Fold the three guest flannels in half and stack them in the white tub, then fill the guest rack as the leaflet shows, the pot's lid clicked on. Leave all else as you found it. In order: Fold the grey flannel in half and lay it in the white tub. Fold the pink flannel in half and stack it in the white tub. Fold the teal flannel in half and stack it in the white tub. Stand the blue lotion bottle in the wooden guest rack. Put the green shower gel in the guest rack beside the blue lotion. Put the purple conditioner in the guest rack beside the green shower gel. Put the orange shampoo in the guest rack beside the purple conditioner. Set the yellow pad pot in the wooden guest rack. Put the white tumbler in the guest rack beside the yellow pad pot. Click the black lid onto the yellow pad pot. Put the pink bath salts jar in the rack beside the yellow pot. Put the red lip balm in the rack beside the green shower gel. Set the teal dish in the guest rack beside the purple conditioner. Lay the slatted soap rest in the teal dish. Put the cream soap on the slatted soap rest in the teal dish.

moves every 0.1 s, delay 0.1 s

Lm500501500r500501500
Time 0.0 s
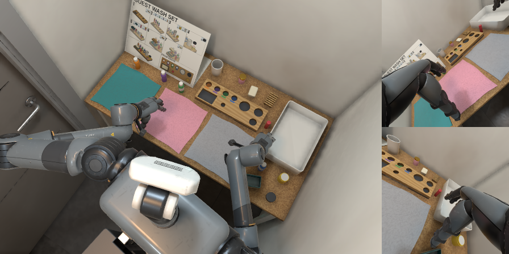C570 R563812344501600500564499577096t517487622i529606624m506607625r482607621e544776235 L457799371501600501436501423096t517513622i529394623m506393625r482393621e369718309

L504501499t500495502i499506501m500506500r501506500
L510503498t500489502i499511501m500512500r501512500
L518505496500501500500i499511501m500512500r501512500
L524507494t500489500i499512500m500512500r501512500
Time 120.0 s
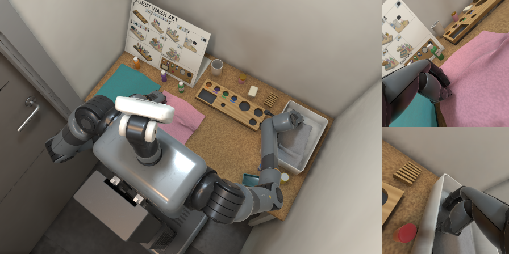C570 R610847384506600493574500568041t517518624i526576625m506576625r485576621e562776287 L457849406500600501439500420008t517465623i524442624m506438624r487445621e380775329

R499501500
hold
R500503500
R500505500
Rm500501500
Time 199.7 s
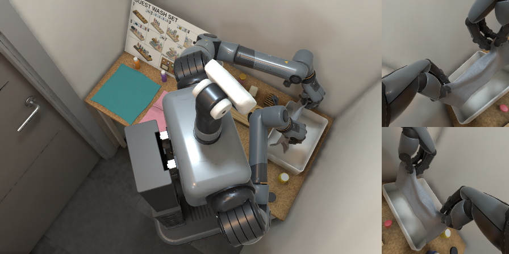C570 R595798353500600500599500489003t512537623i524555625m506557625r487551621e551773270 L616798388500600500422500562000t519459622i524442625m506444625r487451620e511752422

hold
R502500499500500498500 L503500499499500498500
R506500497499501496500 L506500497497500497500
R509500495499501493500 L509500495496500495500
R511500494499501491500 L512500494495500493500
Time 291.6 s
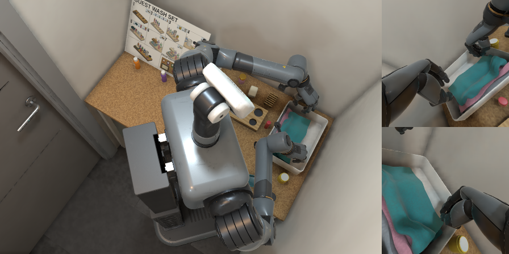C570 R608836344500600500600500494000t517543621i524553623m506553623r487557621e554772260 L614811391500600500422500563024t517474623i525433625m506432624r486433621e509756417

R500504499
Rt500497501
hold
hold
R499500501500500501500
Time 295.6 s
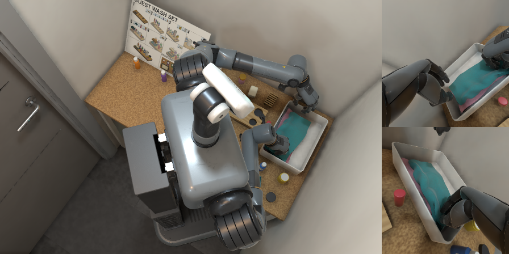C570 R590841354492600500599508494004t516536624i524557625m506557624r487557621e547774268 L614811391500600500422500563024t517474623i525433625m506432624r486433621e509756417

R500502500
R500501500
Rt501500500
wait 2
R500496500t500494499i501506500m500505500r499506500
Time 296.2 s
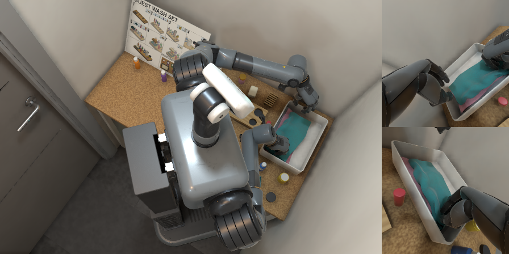C570 R590841354492600500599508494004t517537624i524557625m506557624r487557621e547774269 L614811391500600500422500563024t517474623i525433625m506432624r486433621e509756417

R500491500t500487499i501511500m500511500r499511500
R500485500t500482499i501512500m500512500r499511500
R500480500t501484499r499508500
R501476500500499499500t500494500e504499495
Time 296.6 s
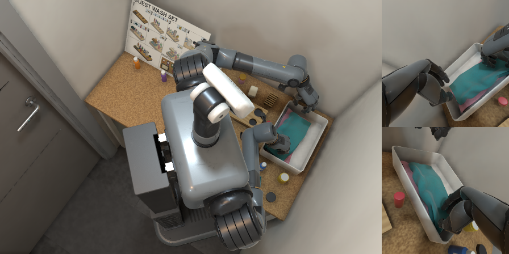C570 R590835354492600501599508494031t517521623i525568625m506569624r486568621e547774268 L614811391500600500422500563024t517474623i525433625m506432624r486433621e509756417

R501474500t500502501e506499495
R502473500500498498500
R503473501500498497500
R503474501499498497500
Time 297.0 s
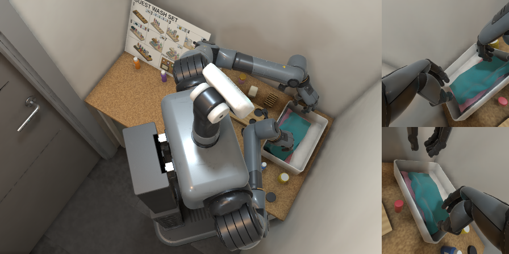C570 R591825354494600501600506497031t517522623i526570625m506570624r485570621e549774266 L614811391500600500422500563024t517474623i525433625m506432624r486433621e509756417

R503474501499497497500
R503477501500497497500
R502481501500498498500
R501486501500499498500
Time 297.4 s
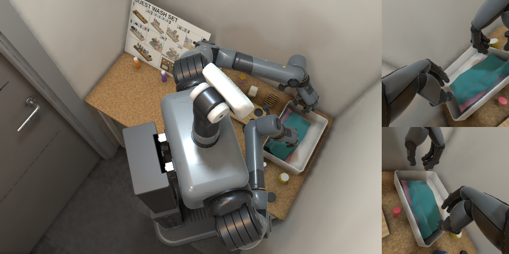C570 R592815354499600500600501500030t517523624i526570625m506570624r485570621e551773265 L614811391500600500422500563024t517474623i525433625m506432624r486433621e509756417

R501490501
R501495500
hold
hold
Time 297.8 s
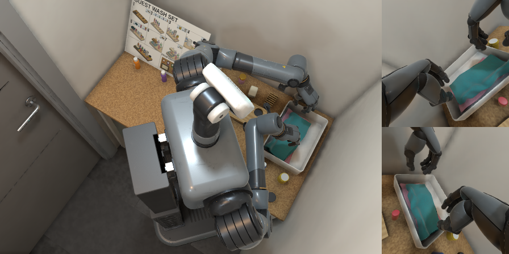C570 R593811355500600500600500501030t517523624i526570625m506570624r485570621e551773265 L614811391500600500422500563024t517474623i525433625m506432624r486433621e509756417

hold
R497501496500499500500t500495500i501506500m500506500r499506500
R494502492t500494500i501507500m500507500r499507500
R491503486e498501485
R488504482500499500500
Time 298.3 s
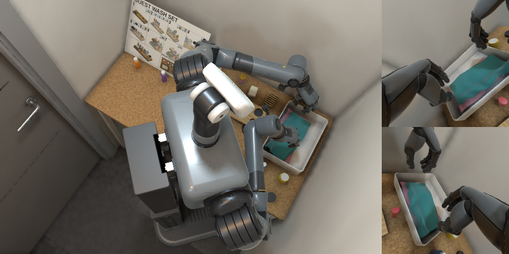C570 R591812352500600500600500502041t517518624i526576625m506576624r485576621e551773262 L614811391500600500422500563024t517474623i525433625m506432624r486433621e509756417

R486505478i500501500
R485505477500499500500t500499500
R484507477500498500500
R485509478
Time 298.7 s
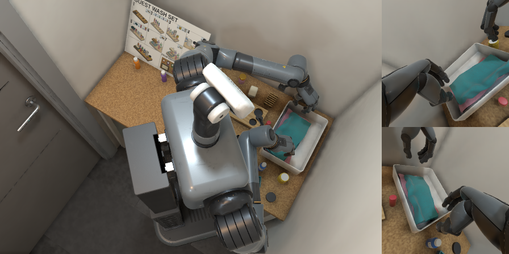C570 R584814342500600501600500504043t517517624i526577625m506577624r485577621e547774251 L614811391500600500422500563024t517474623i525433625m506432624r486433621e509756417

R487513480499499500500
R488517483
R491518486500499500500
R493516488
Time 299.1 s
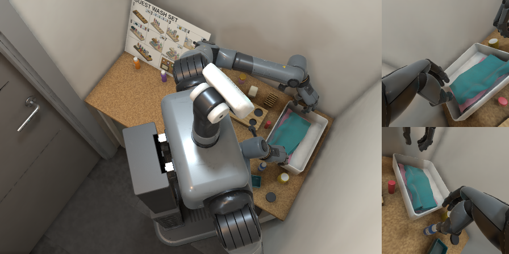C570 R580820335501600500600499506043t517517624i526577625m506577624r485577621e543774244 L614811391500600500422500563024t517474623i525433625m506432624r486433621e509756417

R494512492e500498491
R496508495500499500500e501498494
R499504497
R499501499
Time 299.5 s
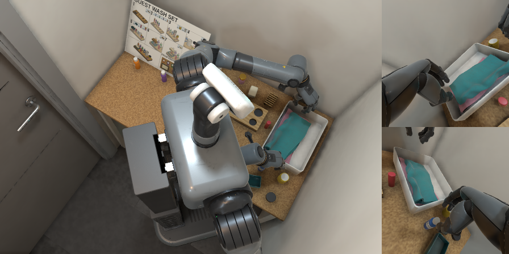C570 R578825332501600500600499507043t517517624i526577625m506577624r485577621e542773240 L614811391500600500422500563024t517474623i525433625m506432624r486433621e509756417

hold
hold
R500504500
R500509500
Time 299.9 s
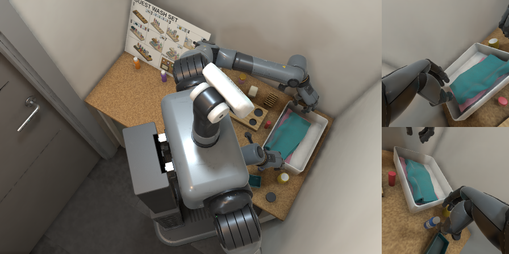C570 R577825332501600500600499507043t517517624i526577625m506577624r485577621e542773240 L614811391500600500422500563024t517474623i525433625m506432624r486433621e509756417

R500514500
R499517500
R499517500
R499517500
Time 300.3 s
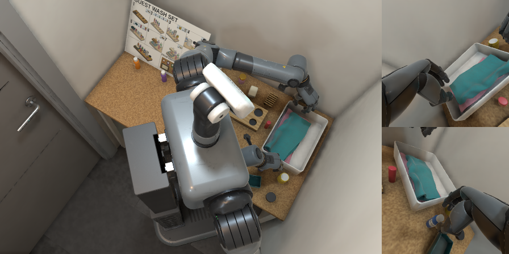C570 R577831332500600500600500507043t517517624i526577625m506577624r485577621e541773240 L614811391500600500422500563024t517474623i525433625m506432624r486433621e509756417

R499518500
R500517500e502501503
R500513500e503500503
R500508500
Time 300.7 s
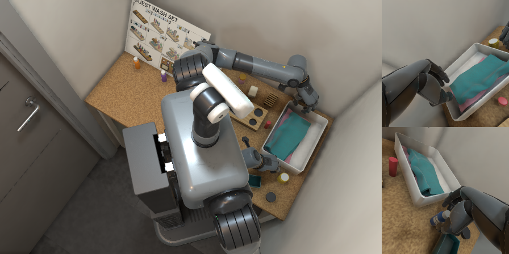C570 R577839332501600500600499507043t517517624i526577625m506577624r485577621e541774242 L614811391500600500422500563024t517474623i525433625m506432624r486433621e509756417

R499504500
hold
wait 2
Rt500505500i500495500m500496500r500495500
hold
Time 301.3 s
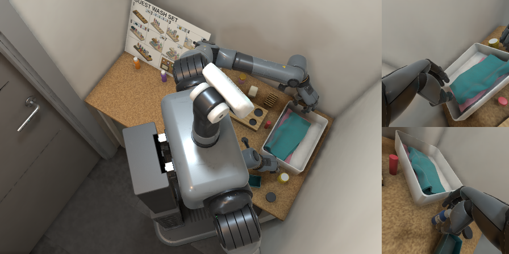C570 R577840332500600500600500507043t517517624i526577625m506577624r485577621e541774242 L614811391500600500422500563024t517474623i525433625m506432624r486433621e509756417

Rt500505500i500495500m500496500r500494500
Rt500504500i500495500m500496500r501494500
Rt500504500i500495500m500496500r501494500
Rt500504500i500495500m500496500r501494500
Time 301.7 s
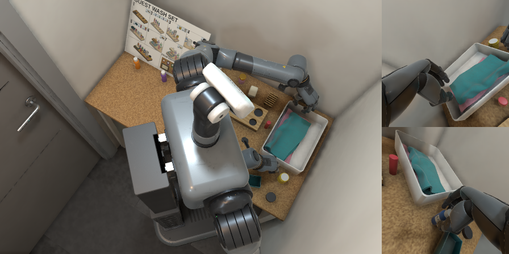C570 R577840332500600500600500507033t517522624i526571625m506572624r485570621e541774242 L614811391500600500422500563024t517474623i525433625m506432624r486433621e509756417

Rt500504500i500495500m500496500r501494500
Rt500504500i500495500m500496500r501494500
Rt500504500i499495500m500496500r501494500
Rt500499500i500499500m500496501r501494500
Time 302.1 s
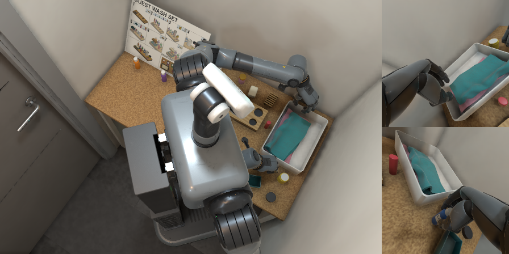C570 R577840332500600500600500507023t517526624i525565625m506566624r486562621e541774242 L614811391500600500422500563024t517474623i525433625m506432624r486433621e509756417

Rm500496500r501494500
Rt500503499i500497499m500501500r500499499
Rt501511498i499494499m500500499
Rt501516497i499492498m500499499
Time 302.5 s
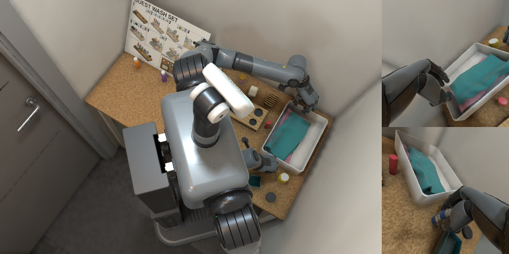C570 R577840332500600500600499507023t517524624i525564625m506564625r487556621e541774242 L614811391500600500422500563024t517474623i525433625m506432624r486433621e509756417

R500500500t501514497m500497499
Rt501512497i499491497
Rm500496498
Rt502512497
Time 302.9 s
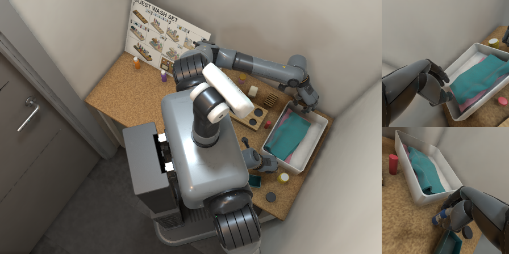C570 R577840332500600500600500507020t516528624i525564625m506565625r486558620e541774242 L614811391500600500422500563024t517474623i525433625m506432624r486433621e509756417

hold
R500497500t502513497m500496499
R500491500
R500484500t502514496i499491497
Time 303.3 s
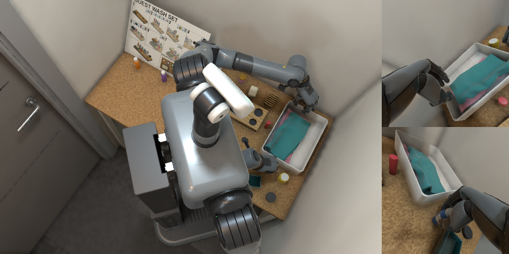C570 R577839332500600500600500507020t516527624i525563625m506565624r486558620e541774241 L614811391500600500422500563024t517474623i525433625m506432624r486433621e509756417

R500478500
R500474500t503515496i499490497
R500473500
R500474500e504499499
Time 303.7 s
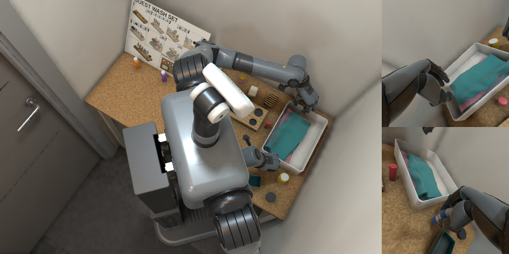C570 R577829332501600501600499507020t516528623i525563625m506565624r486558620e541773240 L614811391500600500422500563024t517474623i525433625m506432624r486433621e509756417

R500474500e505499500
R500478500t502515496i499489497e503499501
R500484500t502516496m500495498
R500491500
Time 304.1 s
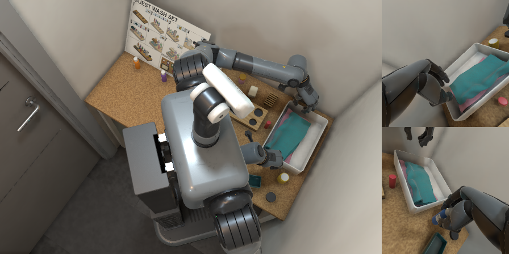C570 R577819332500600500600500507020t517528624i525563625m506565624r486558620e542773240 L614811391500600500422500563024t517474623i525433625m506432624r486433621e509756417

R500496500
hold
hold
B499500500
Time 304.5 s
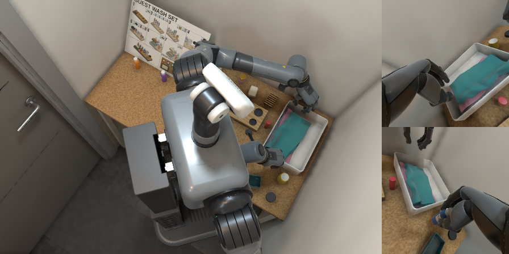C570 R577818332500600500600499507020t517528624i525563625m506565624r486558620e542773240 L614811391500600500422500563024t517474623i525433625m506432624r486433621e509756417

B490500500
B476500500
B466500493
B466501486
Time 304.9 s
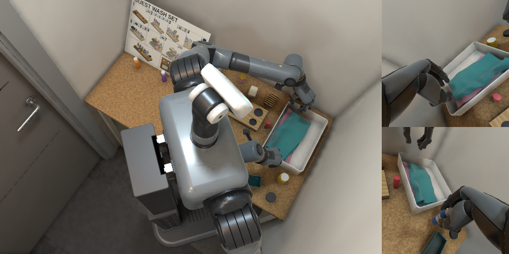C570 R571818333500600500600500510020t517528624i525563625m506565624r486558620e536773239 L607812393499600500421499561024t517474623i525433625m506432624r486433621e498756415

B476501486
B490501490
B495501504
B491501527
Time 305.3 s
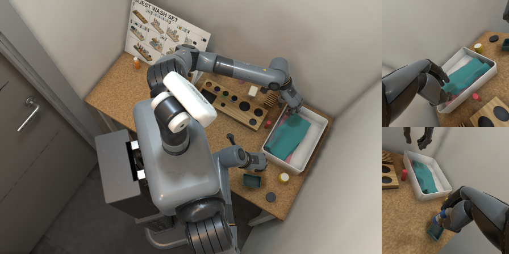C570 R560817327502600501600498507020t517528624i525563625m506565624r486558620e528773236 L597810386501600501422501563024t517474623i525433625m506432624r486433621e494756413

L500501503 B484500547
R491496501 B479500557
R490496500500500499500 L489495500 B476500563
B474500566
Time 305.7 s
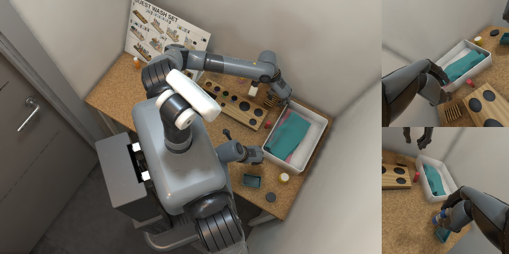C570 R551818338500600500598500522020t517528624i525563625m506565624r486558620e531773242 L579811402500600500414500550024t517473623i525433625m506432624r486433621e467755411

B474500568
B475500566
B478500562
B481500554
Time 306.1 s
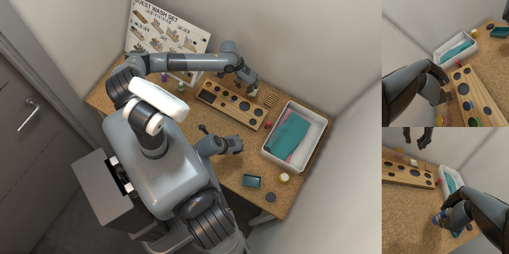C570 R533818347500600500591500541020t517528624i525563625m506565624r486558620e531773250 L547811416500600500405500532024t517473623i525433625m506432624r486433621e436756402

B485500542
R500500499 B491501526
R503501499 L504500499 B497501511
R505501500 L506501500
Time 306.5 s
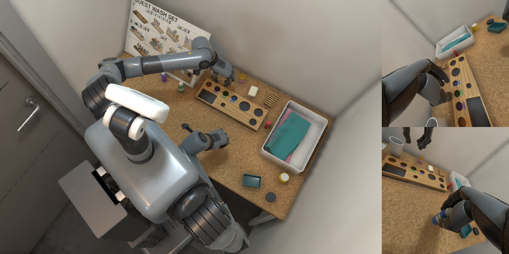C570 R521817351501600500586499550020t517528624i525563625m506565624r486558620e531773253 L528810420501600500402500522024t517474623i525433625m506432624r486433621e423756397

hold
R500500500
hold
L498499499
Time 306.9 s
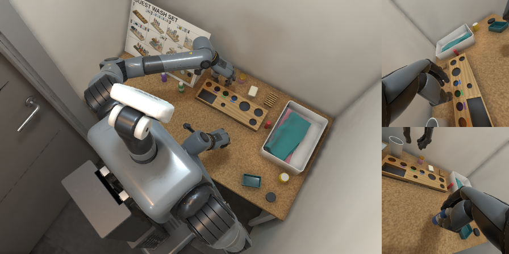C570 R523818351500600500586500550020t517528624i525563625m506565624r486558620e532773253 L530811421500600500402500522024t517473623i525433625m506432624r486433621e424756397

hold
hold
hold
hold
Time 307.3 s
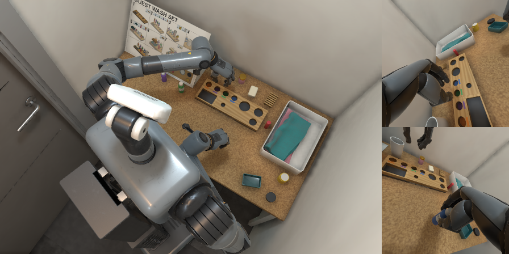C570 R522818351500600500586500550020t517528624i525563625m506565624r486558620e532773253 L529811420500600500402500522024t517473623i525433625m506432624r486433621e423756397

R499500500 L499500500 B500500500
R499506500e500506500 L499505500e500506500
R500514500e500515500 L500514500e500515500
R501520500e500521500 L501521500e500521500
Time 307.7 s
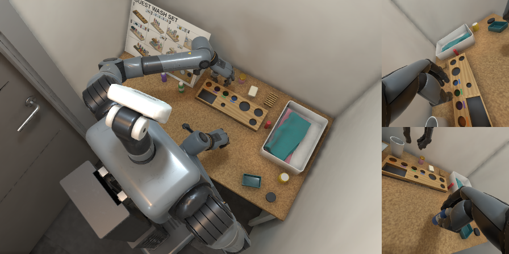C570 R522819351500600500586500551020t517528624i525563625m506565624r486558620e532774253 L529812421500600500402500522024t517473623i525433625m506432624r486433621e423756397

R501520500e500522500 L501521500e500521500
R500516500e500517500 L500516500e500517500
R499508500e500509500 L499508500e500509500
hold
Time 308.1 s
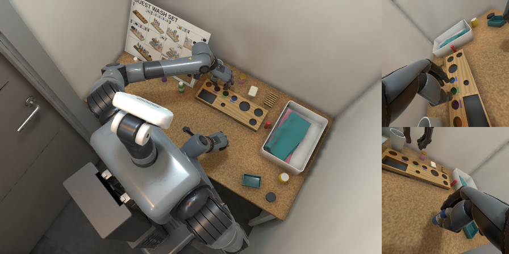C570 R522828351500600500586500550020t517528624i525563625m506565624r486558620e532783253 L529821421500600500402500522024t517473623i525433625m506432624r486433621e423766397

R500500499t503516496i499488496
hold
hold
R502500505500499500500 L497500500500497500500t500502500i500498500m500498500r500497500
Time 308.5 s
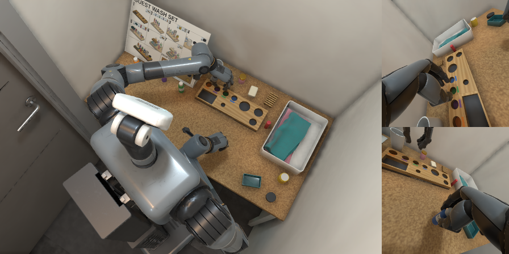C570 R522828351500600500586500551020t517528624i525563625m506565624r486558620e532783253 L529821421500600500402500522024t517473623i525433625m506432624r486433621e423766397

R504499510500498500500 L494499500500495500500t500508500i501492500m500492500r499492500
R506498515500497500500 L490498501500492500500t500510500i501491500m500491500r499490500
R508498520500496500500 L487497502500489500500
R510498524500495500500 L485497502500487500500
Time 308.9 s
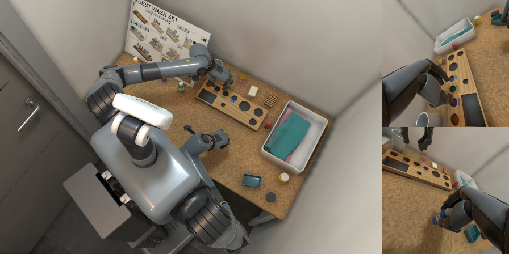C570 R524827355500600500585500553020t517528624i525563625m506564624r486558620e533783256 L527820421500600500401500515037t517480623i526426625m506426624r485426621e420766396

R511498526500494500500 L484497503500485500500
R511498527500494500500e510497521 L484497503500485500500
R511497527500495500500e510496521 L483497502500485500500
R511497527501495500500e508495520 L483497502500485500500
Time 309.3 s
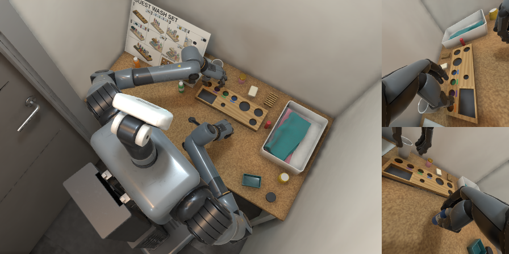C570 R529827367500600500580500560020t517528624i525563625m506564624r486558620e537782267 L519819422500600500400500491043t517483623i526424625m506423624r485422621e410768389

R511498526501494500500e507495519 L483498502501485500500
R511498526500494500500e507495519 L483498502501485500500
R511498527500495500500e507494521 L483498502500485500500
R511499526501495500500 L483498503500485500500
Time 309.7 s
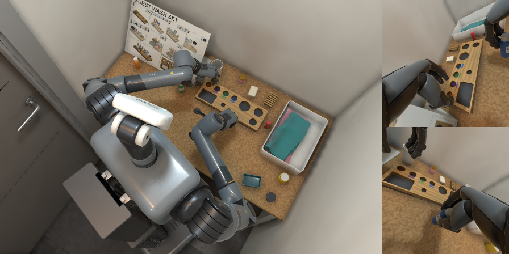C570 R534826379500600499574500567020t517528624i525563625m506564624r486558620e540779276 L512818423501600500405501468043t517483623i526424625m506423624r485422621e404771382

R511499526501495500500 L482499504500485501500
R511500526500495500500 L482500504500486501500
R510501526500495500500 L483500505500486500500
R509502526501495500500 L482501505500485500500
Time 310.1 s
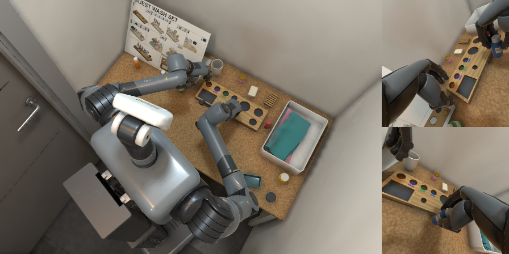C570 R538826389500600500570500572020t517528624i525563625m506564624r486558620e541777283 L505817425500600500413500450043t517483623i526424625m506423624r485422621e401772377

R509501526501495500500 L482501505500485500500
R510501526500495500500 L482501505500485501500
R510501526501496500500 L482501505500485501500
R510502525501496500500 L482502505501485500500
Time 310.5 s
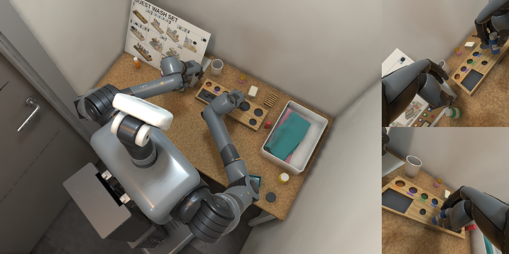C570 R543827402500600499564500577020t517528624i525563625m506564624r486558620e541772295 L496818427500600500429500430043t517483623i526424625m506423624r485422621e399775367

R509503524500495500500 L482503505501486500500
R508503523500496500500 L483505505500486500500
R507503520501497500500 L484507504500487501500
R506504515501497500500 L486509503500490501500
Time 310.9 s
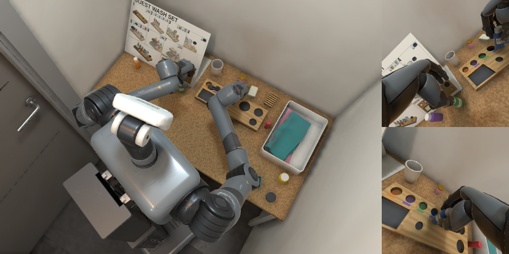C570 R546828412500600499559501581020t517527624i525563625m506564624r486558620e540767304 L488819430501600500446500416043t517483623i526424625m506423624r485422621e398777360

R505504511 L490509502500492500500
R503503507501499500500 L493507502500494500500
R502502504 L495505501500496500500
R500501502500499500500
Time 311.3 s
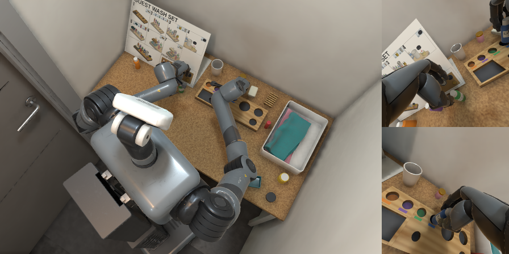C570 R548829417500600500557500582020t517527624i525563625m506564624r486558620e538766307 L484823430501600500455500411043t517483623i526424625m506423624r485422621e398778357

L500501500
hold
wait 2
R501500500
R501501500
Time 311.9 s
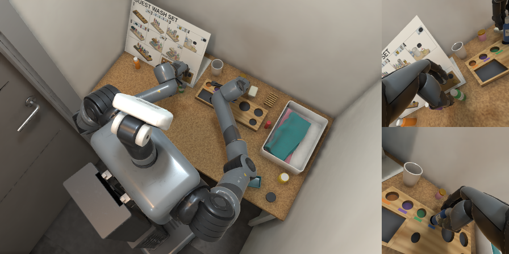C570 R548830417500600500556500583020t517527624i525563625m506564624r486558620e538765308 L484823431500600500456500410043t517483623i526424625m506423624r485422621e399778357

R500502501
R500503502
R501504502
R501505501
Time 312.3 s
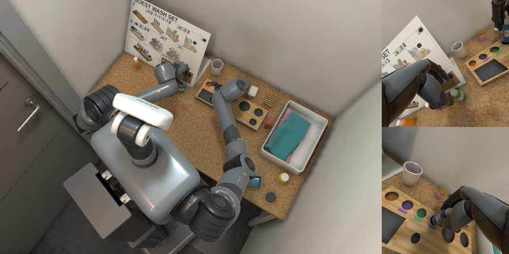C570 R549831418500600500556500583020t517527624i525563625m506564624r486558620e537765309 L484823431500600500456500410043t517483623i526424625m506423624r485422621e399778357

R500506500
R500506499
R500505499e502498501
R500505500e503496502
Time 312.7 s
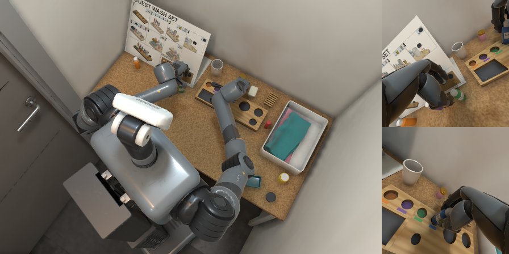C570 R549834418500600500556500583020t517527624i525563625m506564624r486558620e537765309 L484823431500600500456500410043t517483623i526424625m506423624r485422621e399778357

R501505500e503497502
R500505500e502497502
R500505500e501498502
R500505500e499499502
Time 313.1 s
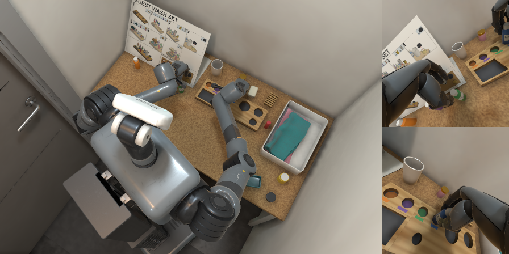C570 R549836418500600500556500583020t517527624i525563625m506564624r486558620e538763310 L484823431500600500456500410043t517483623i526424625m506423624r485422621e399778357

R500504500e499499501
R500500500
hold
hold
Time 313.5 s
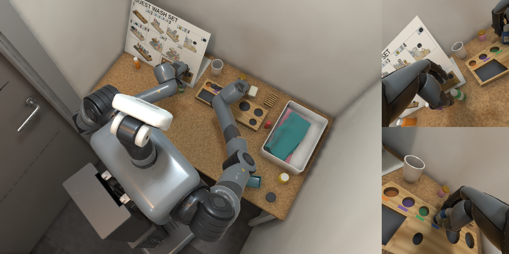C570 R549837418500600500556500583020t517527624i525563625m506564624r486558620e537763311 L484823431501600500456500410043t517483623i526424625m506423624r485422621e399778357

hold
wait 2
Rt502514496i499489496m500497499
Rt501507499i500495499m500498500
Rt500499500i500501500m500501500
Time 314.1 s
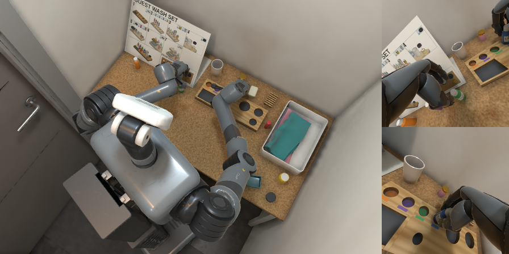C570 R549837418500600500556500583020t517527624i525563625m506564624r486558620e537763311 L484823431500600500456500410043t517483623i526424625m506423624r485422621e399778357

Rr500501500
Rt500499500i500502500m500502500r500502500
Rt500498500i500502500m500503500r500503500
Rt500497500i500504500m500504500r500505500
